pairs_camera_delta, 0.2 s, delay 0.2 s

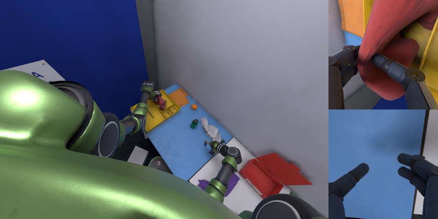R 351 308 871, -8 40 91, 59 76 -27, 44, tips 0 -31 145, 12 30 146, -12 30 146. L -60 -116 1061, 49 8 87, -64 71 29, 3, tips 0 -8 140, 12 -28 146, -12 -29 146. Base. Camera 1001, 0 -50 -87

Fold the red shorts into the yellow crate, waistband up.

R: position x=+0 y=+0 z=+0 thumb thumb_x=+0 thumb_y=+0 thumb_z=+0 index index_x=+0 index_y=+1 index_z=+0 middle middle_x=+0 middle_y=+0 middle_z=+0 | L: position x=-27 y=+27 z=+6 rotation rx=+1.5 ry=+1.4 rz=-0.8 grip=-3 thumb thumb_x=+0 thumb_y=-11 thumb_z=-7 index index_x=+0 index_y=+16 index_z=-5 middle middle_x=+0 middle_y=+15 middle_z=-4 | base forward=+0 left=+0 turn_left=+0.0
